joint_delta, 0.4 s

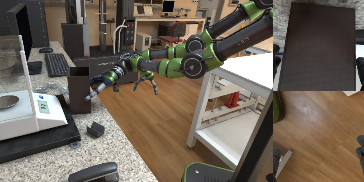R joints 0 39 37 0 -116 0, 600 -221 765, 0 0 -100, 100 0 0, 126, tips 0 -75 146, 12 74 147, -12 74 147. L joints -18 40 43 -68 -88 -13, 795 188 923, 76 42 -49, -48 88 0, 126, tips 0 75 145, 12 -74 147, -12 -74 147. Torso joints 635. Camera 392 898 1355, 21 -86 -47, -96 -27 8

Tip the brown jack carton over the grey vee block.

R500500499500501500500 L505514468500512513500t500498500i500502500m500502500
